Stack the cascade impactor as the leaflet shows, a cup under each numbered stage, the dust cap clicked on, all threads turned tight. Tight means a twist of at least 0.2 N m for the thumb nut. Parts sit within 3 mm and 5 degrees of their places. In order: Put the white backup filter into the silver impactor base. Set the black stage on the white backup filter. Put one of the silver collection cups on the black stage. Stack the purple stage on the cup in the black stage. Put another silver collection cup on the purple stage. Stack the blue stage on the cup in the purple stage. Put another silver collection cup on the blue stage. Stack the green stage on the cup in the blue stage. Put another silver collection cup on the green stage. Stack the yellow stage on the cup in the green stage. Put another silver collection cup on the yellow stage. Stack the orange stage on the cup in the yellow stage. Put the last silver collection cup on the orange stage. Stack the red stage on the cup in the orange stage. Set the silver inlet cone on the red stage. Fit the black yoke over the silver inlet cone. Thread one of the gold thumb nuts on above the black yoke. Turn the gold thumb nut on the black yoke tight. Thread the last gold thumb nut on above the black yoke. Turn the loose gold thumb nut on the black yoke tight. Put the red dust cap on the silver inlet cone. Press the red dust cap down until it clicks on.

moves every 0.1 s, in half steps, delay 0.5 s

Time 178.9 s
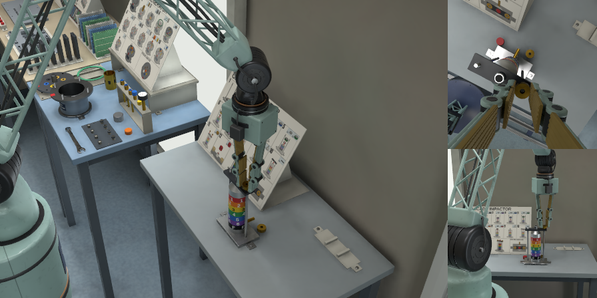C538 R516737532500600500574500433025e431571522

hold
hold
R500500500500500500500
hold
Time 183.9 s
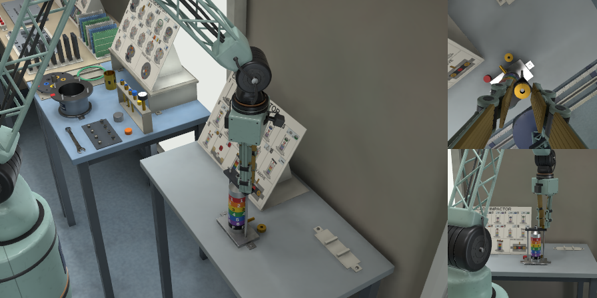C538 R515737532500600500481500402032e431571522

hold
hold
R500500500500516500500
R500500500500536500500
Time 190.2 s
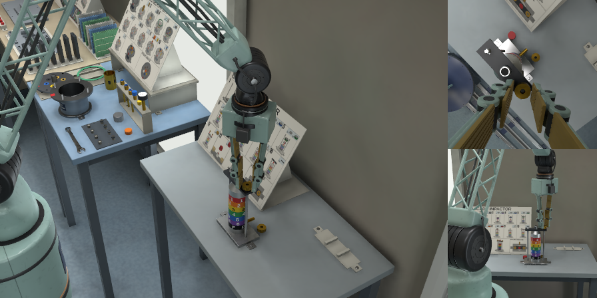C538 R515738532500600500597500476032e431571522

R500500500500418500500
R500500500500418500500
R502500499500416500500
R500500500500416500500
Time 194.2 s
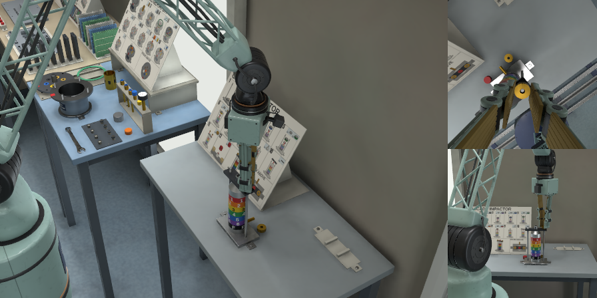C538 R516738532500600500467500406025e431571522

R500500500500584500500
R500500500500582500500
R499500498500582500500
R499500498500582500500
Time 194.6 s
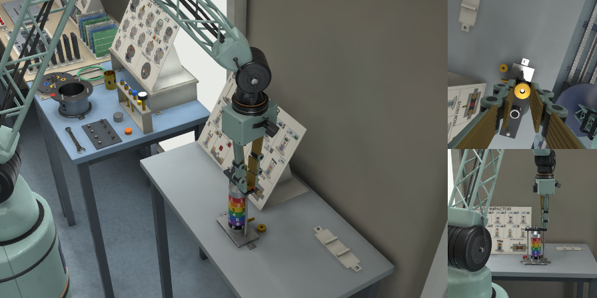C538 R516738532500600500419500441025e431571522

R499500498500584500500
R498500501500584500500
R498502501500584500500
R498502501500582500500
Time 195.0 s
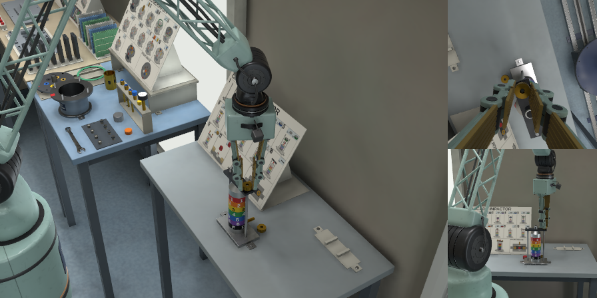C538 R516738532500600500400500505025e431571522

R497502499500582500500
R497502499500582500500
R498502501500582500500
R498502501500584500500
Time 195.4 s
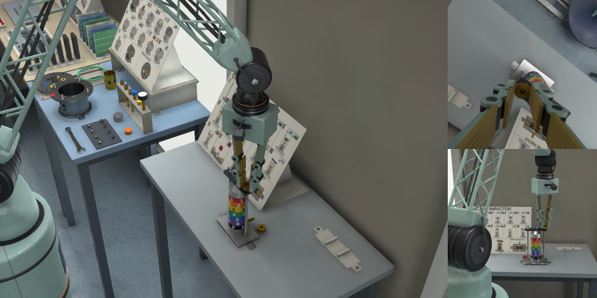C538 R516738532500600500422500562025e432571522

R498502501500584500500
R498502501500582500500
R498502501500582500500
R498502501501582502500
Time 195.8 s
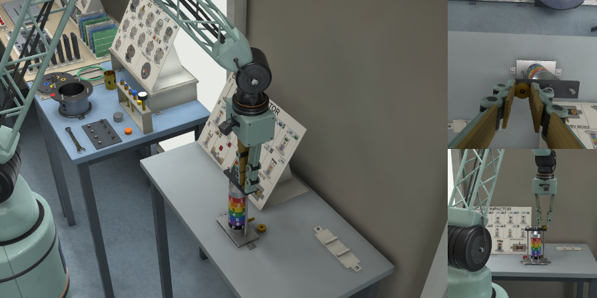C538 R516738532500600500471500596025e431571522

R498502501501584502500
R498502501501584502500
R498502501500582500500
R498502501500582500500
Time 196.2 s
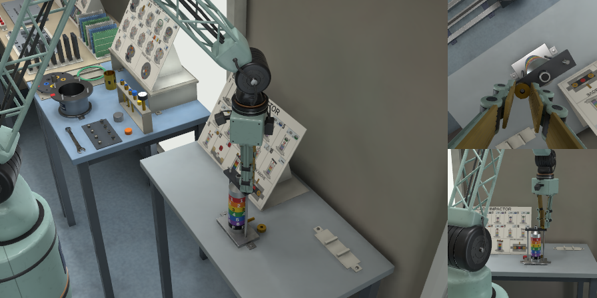C538 R516738532501600500531500595025e431571522

R498502501500582500500
R498502501500582500500
R499502503500584500500
R499502503500584500500
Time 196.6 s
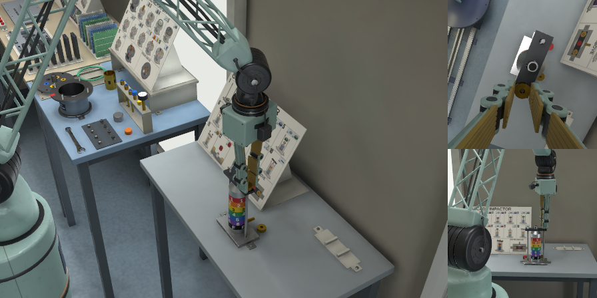C538 R516738532500600500576500565025e431571522

R500502500500582500500
R500502500500582500500
R500502500500582500500
R501502502500584500500
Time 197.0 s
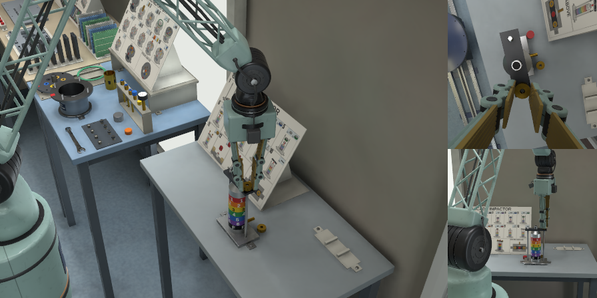C538 R516738532500600500599500511025e431571522

R501502502500582500500
R500502500502572499500
R500502500502556499510
R500502500500534500506
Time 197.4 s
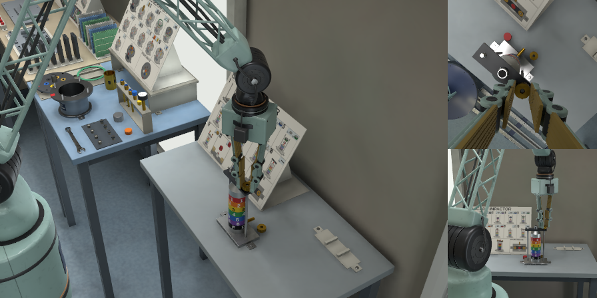C538 R516738532500600500588500452025e431571522

hold
R500500500500502500500
hold
hold
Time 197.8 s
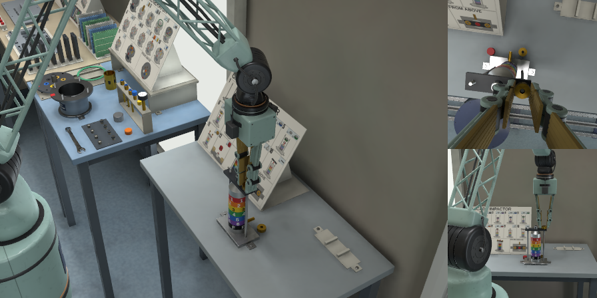C538 R516738532500600500546500411025e431571522

hold
hold
R500500500500482500500
R500500500500464500500
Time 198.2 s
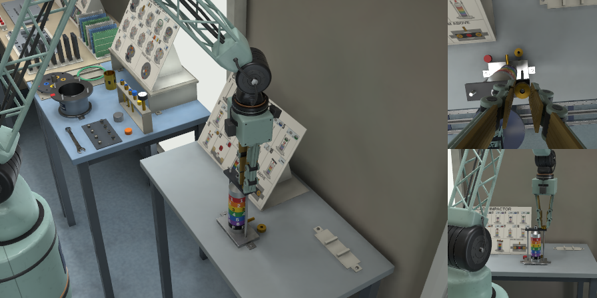C538 R516738532500600500532500405025e431571522

R500500500500442500500
R500500500500426500500
R500500500500418500500
R500500500500418500500
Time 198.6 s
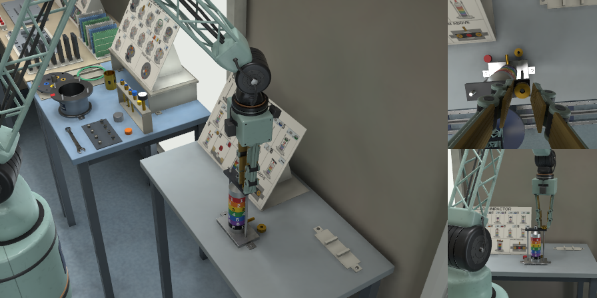C538 R515738532500600500533500406032e431571522

R500500500500418500500
R500500500500418500500
R500500500501416502500
R500500500501416502500
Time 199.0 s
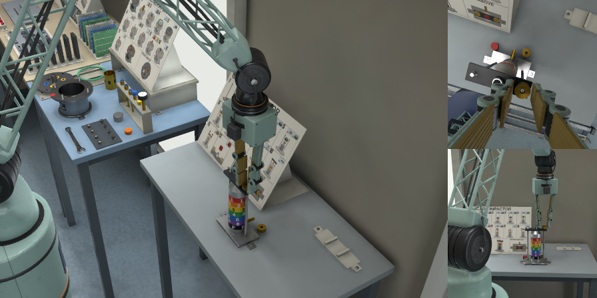C538 R515738532500600500571500430032e431571522

R500500500500418500500
R500500500500418500500
R500500500500416500500
R503502501500418500500
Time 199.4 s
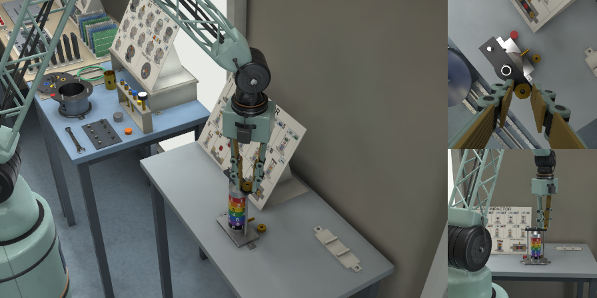C538 R515738532500600500600500491032e431571522

R500500500500418500500
R500500500500418500500
R500500500500418500500
R500500500500418500500
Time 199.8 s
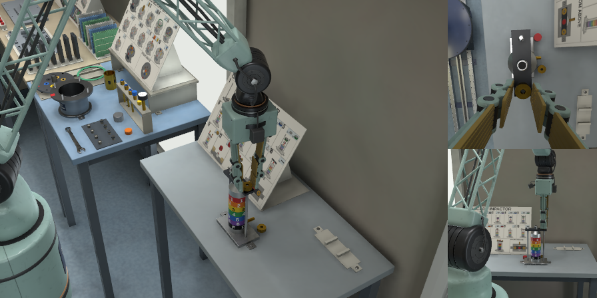C538 R516738532500600500587500550032e432571522

R500500500500416500500
R500500500500416500500
R500500500500418500500
R500500500500418500500
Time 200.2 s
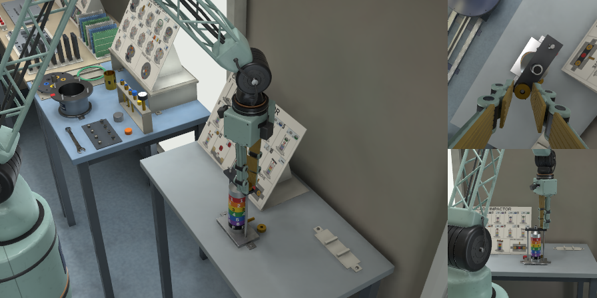C538 R516738532500600500543500590032e432571522

R500500500500418500500
R500500500500416500500
R500500500500418500500
R500500500500418500500
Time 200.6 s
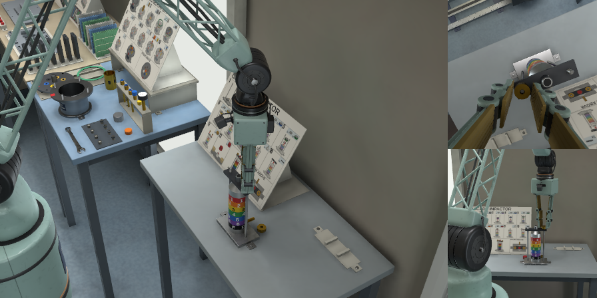C538 R516738532500600500483500599032e432571522

R500500500500418500500
R500500500500416500500
R500500500500418500500
R500500500500418500500
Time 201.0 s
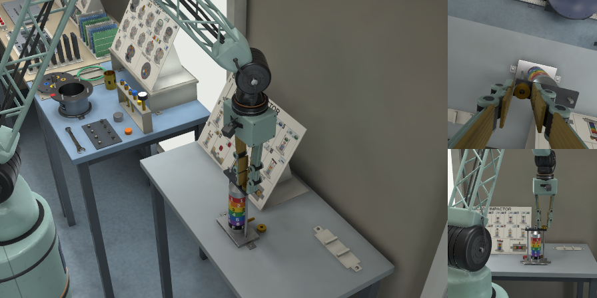C538 R516738532500600500435500576032e431571522

R500500500500416500500
R500500500500418500500
R500500500500418500500
R500500500500418500500
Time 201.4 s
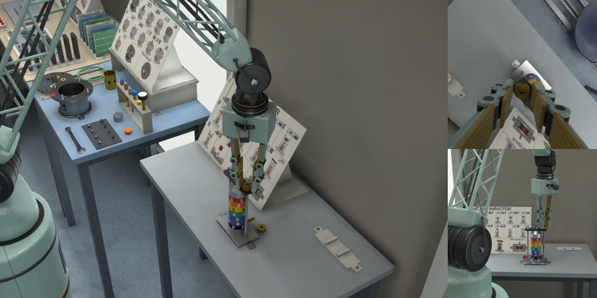C538 R516738532500600500403500525032e431571522

R500500500500418500500
R500500500500418500500
R500500500500416500500
R500500500500416500500
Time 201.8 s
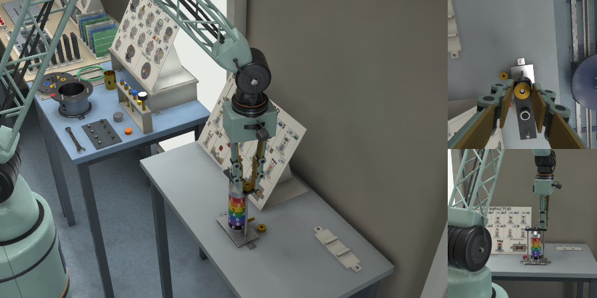C538 R516738532500600500409500458032e431571522

R500500500500428500500
R500500500500446500483
R500500500500468500500
R500500500500486500500
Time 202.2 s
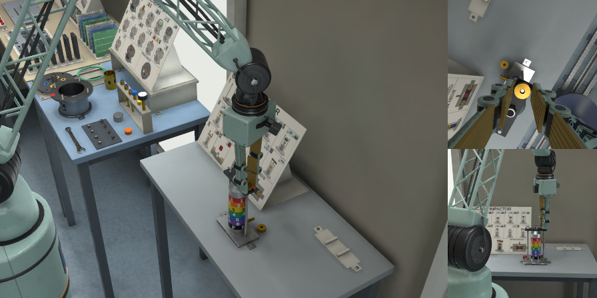C538 R516738532500600500443500418032e431571522

hold
hold
hold
R500500500500518500500
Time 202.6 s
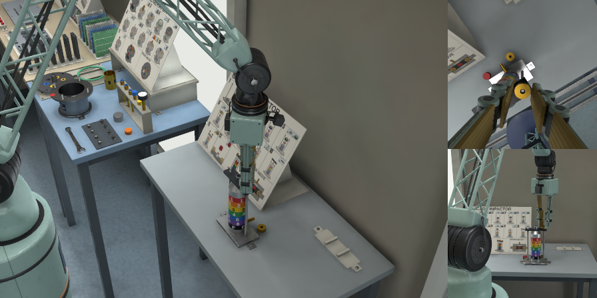C538 R516738532500600500487500401028e431571522

R500500500500536500500
R500500500500558500500
R500500500500572500500
R500500500500580500500
R500500500500582500500
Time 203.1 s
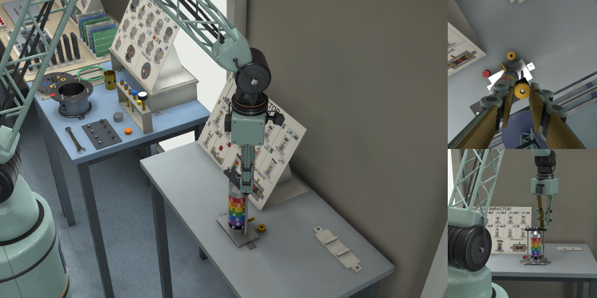C538 R516738532500600500491500400025e431571522

R500500500500582500500
R500500500500582500500
R500500500500582500500
R500500500500582500500
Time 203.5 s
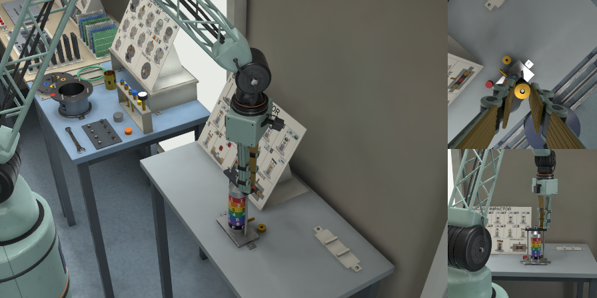C538 R516738532500600500454500411025e432571522

R500500500500582500500
R500498500500580500500
R499498498500582500500
R499498498500582500500
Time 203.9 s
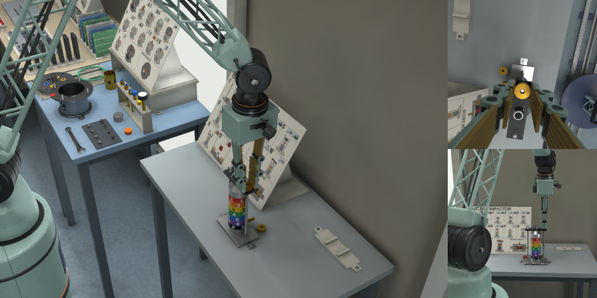C538 R516738532500600500412500453025e432571522

R499498498500582500500
R498498501500584500500
R501500502500584500500
R500500500500584500500
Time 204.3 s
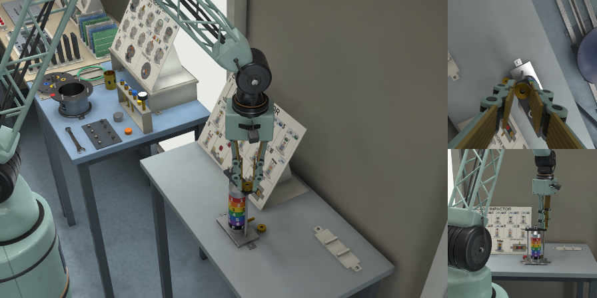C538 R516738532500600500401500512025e432571522

R500500500500584500500
R500500500500584500500
R500500500500570500500
R500500500501552502500
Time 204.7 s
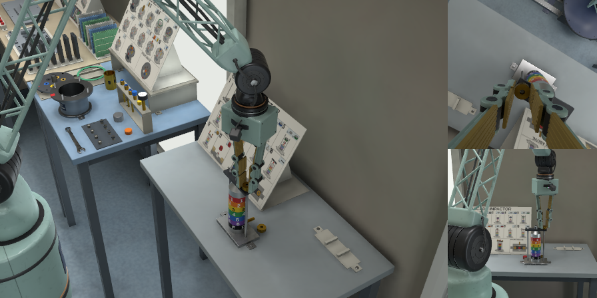C538 R516738532500600500424500565025e431571522

R500500500500532500500
R500500500500514500500
hold
hold
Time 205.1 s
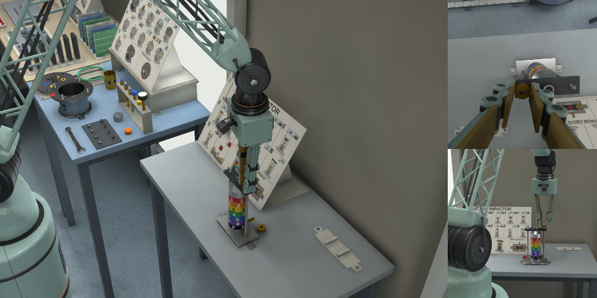C538 R516738532501600500475500597026e431571522

R500500500500512500500
R500500500500518500500
R500500500500514500500
hold
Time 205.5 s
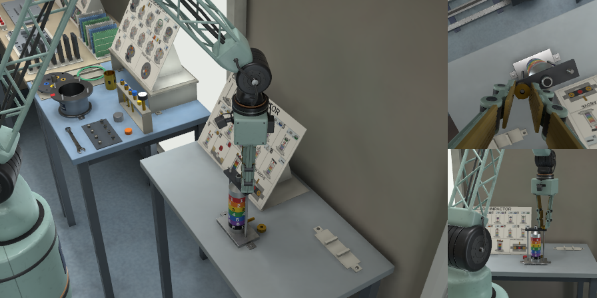C538 R516738532500600500499500600026e432571522

hold
R500498500500502500510
R500498500500502500508
hold
